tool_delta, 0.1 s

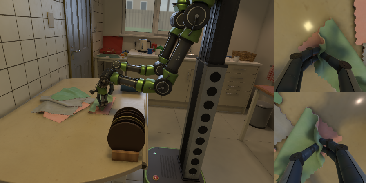R -200 521 1241, -1 100 -1, 75 1 66, 0, tips 0 -9 146, 12 5 147, -12 5 147. L -212 522 1043, 0 100 0, -66 0 75, 0, tips 0 7 143, 12 -8 145, -12 -8 145. Base. Camera 1342, 2 36 93, 100 -6 0

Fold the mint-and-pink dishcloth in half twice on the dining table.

R499501501t500523488i500483491m500483491 L499499501t500493497i500507497m500506497
